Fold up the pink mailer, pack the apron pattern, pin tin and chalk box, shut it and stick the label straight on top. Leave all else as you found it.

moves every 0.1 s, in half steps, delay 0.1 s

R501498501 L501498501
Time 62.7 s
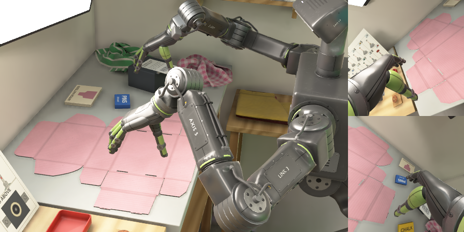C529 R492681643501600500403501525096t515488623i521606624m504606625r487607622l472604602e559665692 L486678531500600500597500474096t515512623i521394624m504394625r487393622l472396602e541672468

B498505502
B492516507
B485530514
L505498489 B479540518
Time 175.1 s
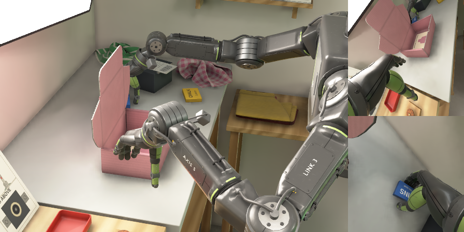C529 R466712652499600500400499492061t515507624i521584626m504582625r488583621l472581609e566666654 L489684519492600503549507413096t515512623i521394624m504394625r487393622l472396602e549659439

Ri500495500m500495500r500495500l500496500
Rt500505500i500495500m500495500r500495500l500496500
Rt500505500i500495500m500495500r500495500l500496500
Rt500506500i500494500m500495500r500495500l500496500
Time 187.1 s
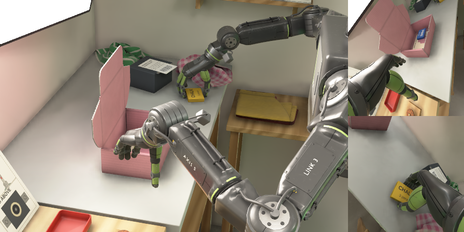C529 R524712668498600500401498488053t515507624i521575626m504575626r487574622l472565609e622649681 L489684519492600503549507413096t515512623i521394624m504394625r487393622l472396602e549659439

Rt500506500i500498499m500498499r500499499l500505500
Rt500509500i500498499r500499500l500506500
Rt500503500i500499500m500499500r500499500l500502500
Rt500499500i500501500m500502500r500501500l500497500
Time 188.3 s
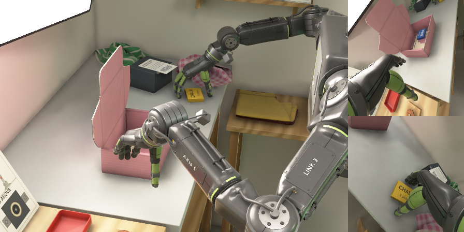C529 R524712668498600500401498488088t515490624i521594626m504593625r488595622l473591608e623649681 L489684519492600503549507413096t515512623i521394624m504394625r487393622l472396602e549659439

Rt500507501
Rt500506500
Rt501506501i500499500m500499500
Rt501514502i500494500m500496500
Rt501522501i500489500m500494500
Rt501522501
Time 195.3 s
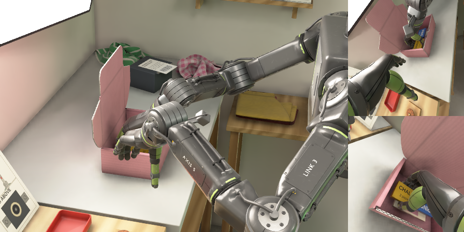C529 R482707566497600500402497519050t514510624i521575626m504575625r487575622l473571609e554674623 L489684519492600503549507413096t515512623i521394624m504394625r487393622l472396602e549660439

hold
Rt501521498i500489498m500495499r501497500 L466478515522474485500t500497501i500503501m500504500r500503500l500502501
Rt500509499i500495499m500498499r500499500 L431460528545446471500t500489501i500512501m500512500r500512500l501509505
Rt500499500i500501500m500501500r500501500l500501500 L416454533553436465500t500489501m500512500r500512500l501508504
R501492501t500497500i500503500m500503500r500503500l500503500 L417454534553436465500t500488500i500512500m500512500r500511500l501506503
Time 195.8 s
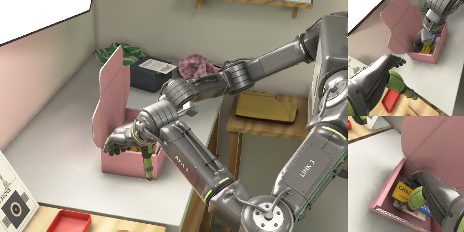C529 R483707566496600500402496519050t514510624i521575626m504576625r488576622l473571609e554674623 L482680522501598519566514426094t515508624i521399626m504399625r488398622l472399604e546661443

R504452501t500496500i500505500m500505500r500505500l500505500 L420454534555434466500t500489500i500511500m500512500r500512500l500508503
R506408506t500494500i500512500m500510500r500510500l501514500 L424458533553436468500t500488500i500512500m500512500r500512500l500508503
R510394530490502502500t501498500i500509500m500507500r500508500 L436464530546444469500t500487500i500511500m500512500r500512500l500510502
R517408560479504505500t501502500i500504499 L448470525538454475500t500496500i500501500m500501500r500505500l500509500
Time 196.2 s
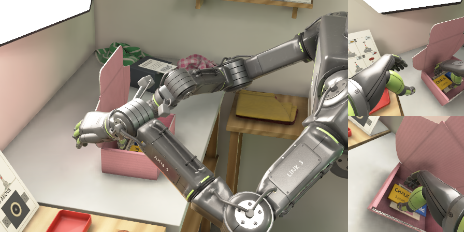C529 R483695567496600499402496519065t514504624i521585626m504584625r487584622l473582610e551669625 L463669531506579562597511477058t515490624i521417625m504417625r488416622l472411609e539666455

R522438596472506509500l500502500e540502591 L462476522528464482500t501485498i500507499m500503499r500505500l500508500
R526468614469506509500l499502500e564514603 L473482516520474488500t500497500i500504500m500503500l500503500
R528480621468508508500l499502500e581520603 L486488509511486494500i500501500m500501500l500502500
R526482620466508509500e590516594 Lt501488498i500508499m500505500
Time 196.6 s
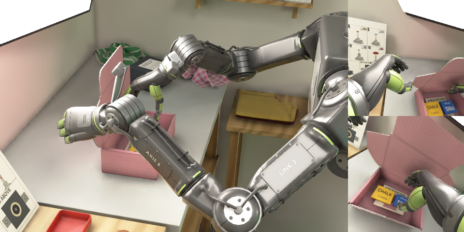C529 R486684584491598482403495524064t515507624i521586625m504585625r488586622l473587609e560670641 L455665536500566575600501500042t515479624i521424625m504421625r488422622l473420609e536668459

R526482620466506509500l500501500 Lt500501500i500501500m500502500
R528482621468506508500 Li500499500m500501500
R526482620468506508500
R518480614466506509500
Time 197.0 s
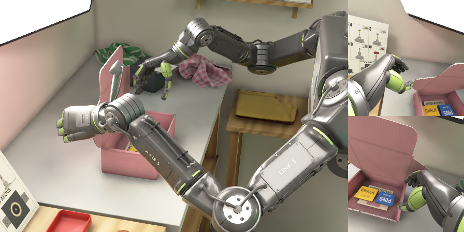C529 R492679612482588456405496531063t515507624i521586625m504585625r488586622l472589609e586672664 L454664536499564577600500502041t515481624i521425625m504424625r488423622l473421609e536668460

R483466595466508509500
R448454569468508508500
R433454535472506509500
R437462514476506508500
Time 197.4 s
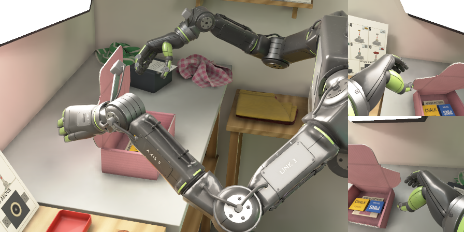C529 R486671630475573437407499536063t515507624i521586625m504585625r488586622l472589609e587671666 L454664536499564576600500502044t515482624i521424625m504424625r488423622l473421609e536668460

R449470504483504503500
R465476502489502503500
R483488500494502503500
hold
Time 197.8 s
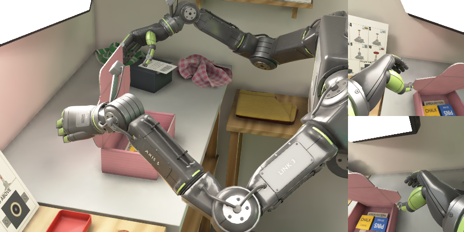C529 R475666631471565429408500538063t515507624i521586625m504585625r488586622l472589609e580670662 L454664536499564576600500502044t515482624i521424625m504424625r488423622l473421609e536668459

L503498500
hold
hold
hold
R501498499
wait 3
R501500490t500506500i500494500m500495500r500495500l500495500 L510506524t500496500i500504500m500504500r500505500l500505500
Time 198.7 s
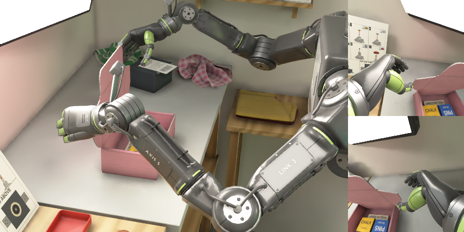C529 R475666631471564429408500539063t515507624i521586625m504585625r488586622l472589609e580670662 L454664536499564576600500502044t515482624i521424625m504424625r488423622l473421609e536668459

R501502482 L516514546
R502504480t500506500i500494500m500495500r500495500l500496500 L518514551500502500500t500496500i500504500m500504500r500505500l500505500
R502504480t500505500i500495500m500495500r500495500l500496500 L514510541t500496500i500504500m500504500r500505500l500505500
R501504482500502500500t500504500i500495500m500495500r500495500l500496500 L510508530i500504500m500504500r500505500l500505500
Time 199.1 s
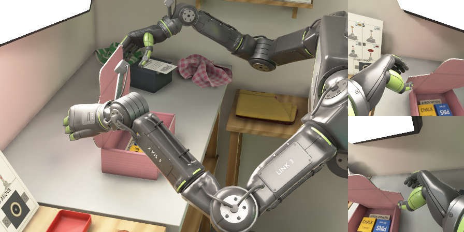C529 R475667627471564429408500539051t515513624i521579625m504580625r488581622l473583609e580671661 L457667545499564576600500501035t515478624i521428625m504428625r488429622l472427609e536671464

R501504482t500504500i500495500m500495500r500495500l500496500 L509504520t500496500i500504500m500504500r500505500l500505500
R501504479t500504500i500496500m500495500r500495500l500496500 L506502511t500496500i500504500m500504500r500505500l500505500
R501504479t500504500i500496500m500495500r500495500l500496500 L503500503t500496500i500504500m500504500r500505500l500505500
R501504479t500504500i500496500m500495500r500494500l500496500 Lt500496500i500504500m500504500r500505500l500505500
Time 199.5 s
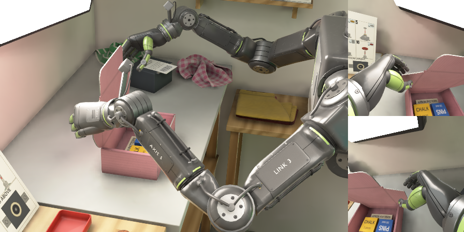C529 R474668623470564430408500539040t515518624i521573625m504573625r488574622l473577609e579672660 L458668549499564576600500501025t515474624i521433625m504433625r488435622l472433609e535672466

R501502482t500504500i500496500m500495500r500494500l500496500 Lt500496500i500504500m500504500r500505500l500505500
R501502484t500504500i500496500m500495500r500494500l500496500 Lt500496500i500504500m500504500r500505500l500505500
R503502486t500504500i500496500m500495500r500494500l500495500 Lt500496500i500504500m500504500r500506500l500505500
R503502489t500504500i500496500m500495500r500494500l500495500 Lt500496500i500504500m500504500r500506500l500505500
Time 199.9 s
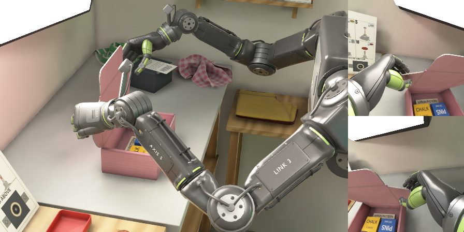C529 R474669620470564430408500539030t515523624i521568625m504567625r488567622l472572609e579674659 L458668548499564577600500501016t515469624i521438625m504438625r488442622l472440609e535672466

R501500493500502500500t500504500i500496500m500495500r500494500l500495500 Lt500496500i500504500m500504500r500506500l500506500
R501498496t500504500i500496500m500495500r500494500l500495500 Lt500496500i500504500m500505500
Rt500504500i500496500m500495500r500494500l500495500 Lt499500500i500505500m500505500r500501499
Rt500504500i500496500m500494500r500499499l500494500 Li500505500m500505500
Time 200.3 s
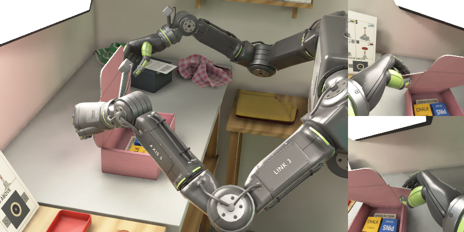C529 R474670618469564430408500540019t515528624i521563625m504561626r488560622l472566609e578674658 L458668548499564577600500501008t515466625i521443625m504444625r487447623l472446609e535672465

Rt500504500i500496500m500494500r500501499l500494500 Li500505500m500505500
Rt500504500i500496500m500494500l500494500 Lt500495499i500501500m500499500l501502500
Rt500505500i500496500m500499499l500494500 Lt501489497i500502498m500500499
Rt500505500i500496500l500494500 Lt501484495i500504497m500501498r500502499
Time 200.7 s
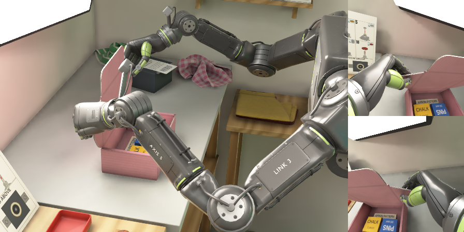C529 R474670618469564430408500540010t515532624i521559625m504555626r487560621l472559610e578674658 L458668548499564577600500501004t515466625i521448625m504448625r487446622l472447609e535672465

Rt500505500i500495500 Lt501485495
Rt500505500i500495500 Li499504499m500503499
Rt500505500i500495500 Lr501503499
Ri500499500
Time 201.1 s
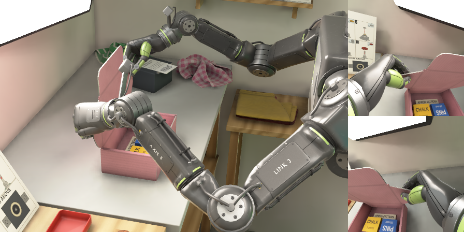C529 R474670618469564430408500540002t515538625i521554626m504556625r487560621l472553610e578674658 L458668549499564576600500501000t515462624i521448624m504447625r487445622l473448609e535672466

R504498499499502501500t500505498i500496498m500499500l500498500 L503498500500498500500i500505498
R508500497497518503500t501510496i499493497m500497499r500499500 L510500498503482500500m500504498l500501500
R514500494494538503500t501513494i499491496m501496498 L517500500507464498500
R522500491493546504500 L523502500508454500500
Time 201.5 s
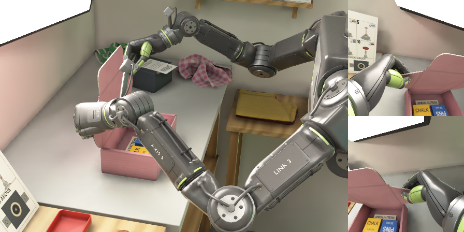C529 R475670618462563432413500549000t516540624i521553626m504556625r487560621l472551610e581677657 L459668548492563577600500510000t515462624i521449624m504447625r488445622l473449609e537675466

R524500490493546507500i499491497m500495498r500499500l501499500 L526502502509452503500
R524500484493546507500m500495498r500498499 L528502505509452503500
R524500481493546507500t502513496 L530504509509454503500
R524502475493542507500 L531504514509458505500
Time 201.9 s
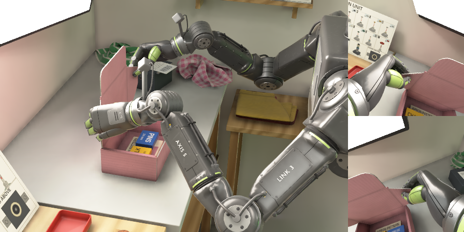C529 R479669617438557447435500576000t514540623i521552626m504556625r487561622l473550610e583686649 L463668548464558573590500544000t514462624i521449624m503447625r487444622l473449609e542684473

R522502468493538507500 L531504519509460505500
R518502464496534507500 L530504523507466504500
R513502460496528507500 L527504529507470504500
R508502457496524507500t503510496i499489495e486518448 L523504533509474505500t502489496i500507497
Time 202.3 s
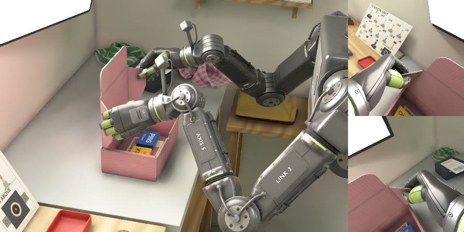C529 R483669613422551465459500591000t515542624i521554626m504556625r487559621l473550610e582693636 L468668551443552564575501567000t515461623i521447625m503447624r488447621l473449609e545690485

R503502456496522510500 L521504536507478507500
R496502458497518509500t502511496i500489496m500497499 L515504536506482506500e502506547
R494502461497514509500m500499500e482502466 L509504537506486506500i499508497m501501500e492496534
R492504462499508507500e483498478 L506504537506490506500t498489497e488492527
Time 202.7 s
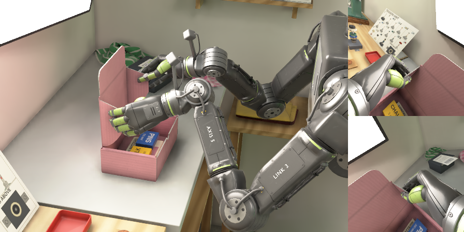C529 R483669606414545477475500597000t517540624i521557627m504554624r487558621l473550610e579696627 L471668556430545555562500578000t517461624i522445625m503447624r488448621l473449609e546692494

R495504462499504504500e488502475 L511506535504492504500e491494521
R506506465499502504500t498510496e500506477 L519510527503496503500t497490497m500507497
R516512469499500504500 L529514519503502503500
R526518473t497509497m500493497 L537522513
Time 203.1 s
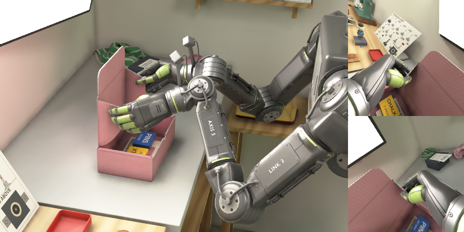C529 R484670602410541484483500598003t518541624i522561628m504558626r487558621l473550610e579697623 L473669559423541550555501584006t517461624i522438627m504442627r488448621l473449609e546692497

R532524478 L543528508
R535532484500490500500 L542534502501508499500
R535536489499488501500 L540538499503510500500
R534542497499488501500t502511497i497482494m501495498e554514530 L537542494501512501500
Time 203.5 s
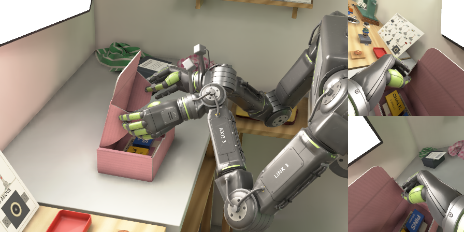C529 R491675600409539483482499598004t514540624i523561628m503556626r487558621l473550610e588701625 L480674558423539551555500583006t516461624i522437627m503444626r488448621l473449609e552697492

R531546499499490501500e554510533 L532544489501512501500
R527544501499490501500 L525540488501510501500
R521540504499492501500t503511496i499484494 L521536490504508501500
R516534504500494503500 L515532493504506501500t502491497i498516495
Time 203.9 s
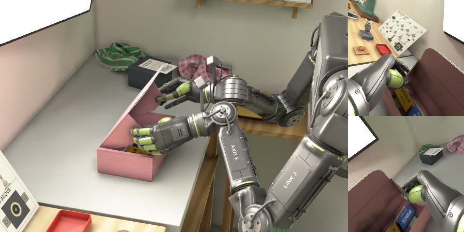C529 R498683601409536479477500597001t515540624i521557627m504555625r487558621l473550610e599703631 L486682555425536555559501581003t514461624i522440627m503446625r488448621l473449609e559700483

R513528501 L513524496501504501500i498517494m501504498
R507520501 L508518500500504500500m501504498l497499500
Ll491498501
R500508500500498497500 L503508503t503489496l487497502
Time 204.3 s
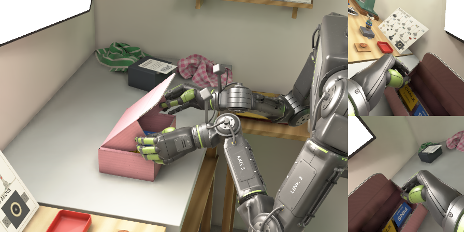C529 R500686602408533477476500597001t517539625i522555626m504554625r487558621l473550610e603703632 L488685553425534557560500580002t514462624i521443626m504447625r488448621l480451608e562700481

Rt500513495i498486494m500499499 Ll485496502
Lt503491497i500511496m500502499l489497502
L503504503t501497499i500503499m500501500l497499501
L503500500t500501500i500499500m500499500r500499500l499500500
R501506499 L506498497499508499500t499503500i499497500m500496500r500496500l500498500
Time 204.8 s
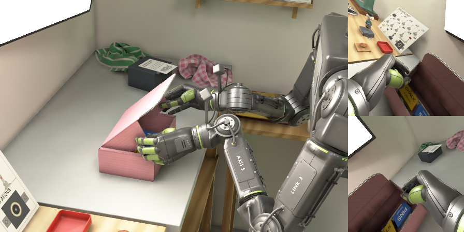C529 R500687602408533477476500597001t517538624i520554626m504553624r487558621l473550610e603703632 L488685553425534557561500580003t514463624i521443626m504447625r488448621l480450608e562700480

L511496494497514497500t500505500i499495500m500494500r500496500l500496500
L522492491494516492500t500516500i499485499m500487500r500485500l496480501
L534490488490520487500t501526500i500473497m500476500r500474501l494469502
Rt499513496i500488496m500500501l499499499 L532488478484524485500t501534500i500462496m500462500r499468501l494465500
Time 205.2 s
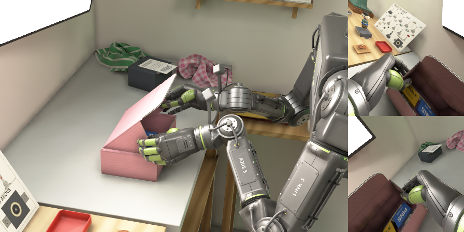C529 R500687602409533477476500597000t517538624i520554626m504553624r487558621l473551610e603703632 L493685551435541564570500572035t514479625i520426626m504431625r488431622l477430610e562698473

L523486467480530481500t501530500i501466498m500467502r500471502l497471495
L503480453474532478500i501481499m500475499r500476500e465440421
L483470445467532479500t500511498i501496500m500488499r500484499l499491496e450422422
L460432456459536494500m500495499r500491498e430408443
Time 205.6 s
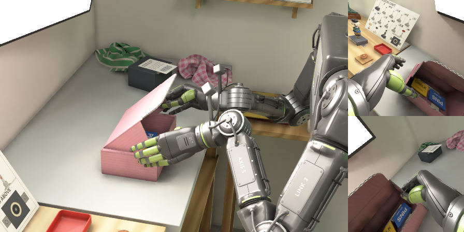C529 R500687602409534477476500597001t517538625i521554626m504554625r487558621l473550609e603703632 L494682542457562566584501554096t515509624i521395624m504395625r488397623l474404606e556687458

L446394478452538507500l499494497e412404476
L448376508448540514500l499494497e401404513
L458380538448540517500i500497499e402408542
Rt498513495 L473396571448540517500
